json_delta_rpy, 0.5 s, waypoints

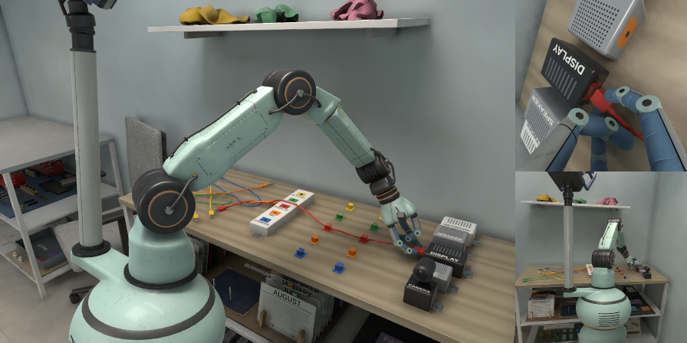R 465 -421 33, -2 -58 -81, 0 81 -58, 24, tips 0 28 102, 16 4 145, -15 3 145. Base. Camera -478 -604 622, 73 57 -37, 60 -80 -3

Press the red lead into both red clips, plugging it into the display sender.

{"arm": {"position": {"x": -3.1, "y": -5.3, "z": -0.6}, "rotation": {"roll": -0.1, "pitch": -4.2, "yaw": 0.9}, "grip": 0.06, "thumb": {"thumb_x": 0.0, "thumb_y": -0.1, "thumb_z": 0.1}, "index": {"index_x": -22.2, "index_y": -7.4, "index_z": -11.9}, "middle": {"middle_x": 21.7, "middle_y": -6.4, "middle_z": -11.7}}, "base": {"forward": 0.0, "left": -0.1, "turn_left": 0.0}}
